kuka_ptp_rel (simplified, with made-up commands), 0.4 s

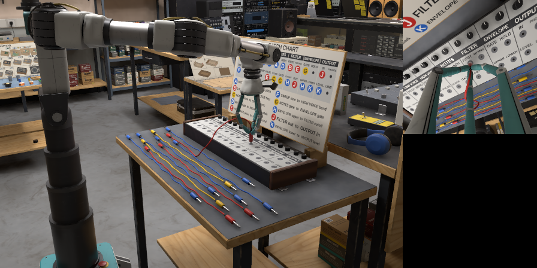R joints 86 31 -102 55 -85 76 -12, 671 -200 112, 0 0 -100, -80 -60 0, 4, tips 0 -7 200, 8 5 199, -7 4 199. Torso joints 451. Base. Camera -19 -1448 607, 34 88 -34, 93 -37 -2

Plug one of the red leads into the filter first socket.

PTP_REL {A1 -0.67, A2 -0.23, A3 -0.02, A4 -0.74, A5 -0.05, A6 -0.52, A7 -0.47}
GRIP(0.0)
SET_thumb({thumb_x 0.0, thumb_y 0.9, thumb_z -0.5})
SET_index({index_x -1.1, index_y 0.4, index_z -0.1})
